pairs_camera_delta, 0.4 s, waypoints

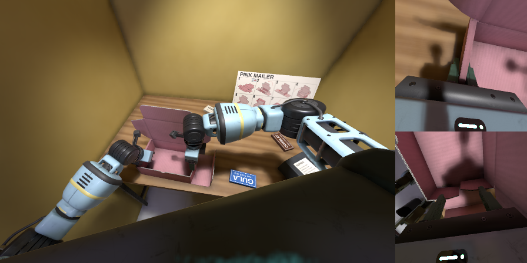R -15 121 581, -1 64 77, 17 -76 63, 77. L -246 120 663, 5 22 97, 98 19 -9, 11. Base. Camera 607, 0 -65 -76

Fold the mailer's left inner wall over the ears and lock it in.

R: position x=+2 y=+7 z=+8 rotation rx=-0.6 ry=+0.1 rz=-0.6 | L: position x=-2 y=+13 z=+16 rotation rx=+1.0 ry=-4.5 rz=+2.0 grip=+14 | base forward=+0 left=+0 turn_left=+0.0
